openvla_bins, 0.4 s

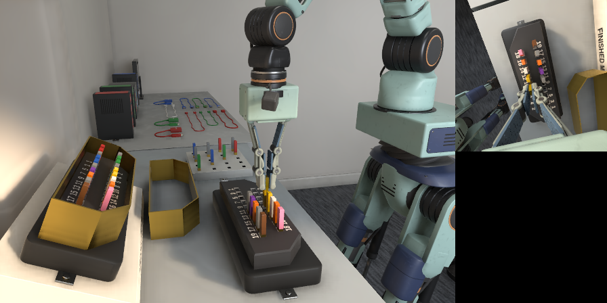R 75 52 701, 1 95 31, -98 7 -19, 7. Base. Camera 394, -1 -95 -31

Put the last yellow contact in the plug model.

128 145 134 128 128 128 37 128 128 128
